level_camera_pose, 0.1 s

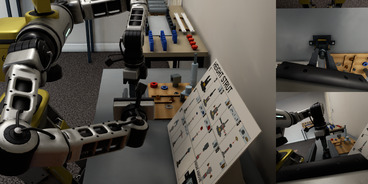R -14 464 886, -2 0 100, 100 0 2, 37. L -16 557 1033, 0 100 0, 22 0 98, 24. Base. Camera 669, 0 46 89, 100 0 0
R497616472498500600600500502037 L496639508500600500522500598024 B500500500

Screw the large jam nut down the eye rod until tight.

L496639508500600500524500597034
